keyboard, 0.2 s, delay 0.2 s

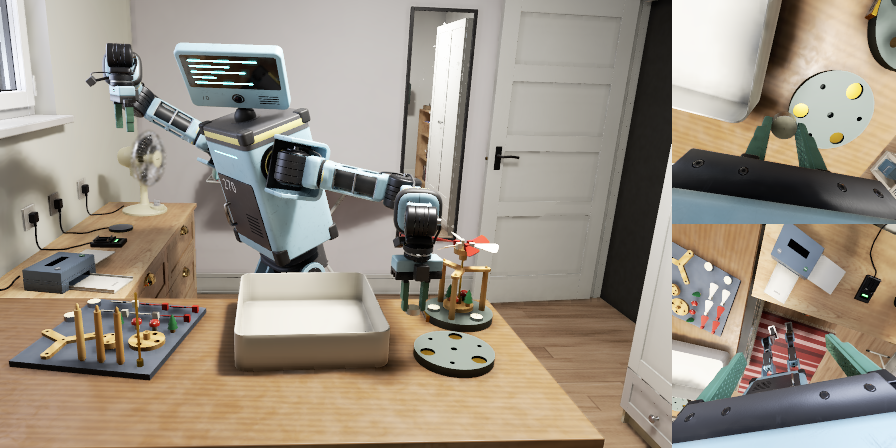R -646 178 1701, 0 100 0, -58 0 82, 110. L 202 524 1199, -1 100 0, 98 1 18, 33. Base. Camera 666, 1 27 96, 100 -3 0

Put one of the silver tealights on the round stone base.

L> d8 f33 x2
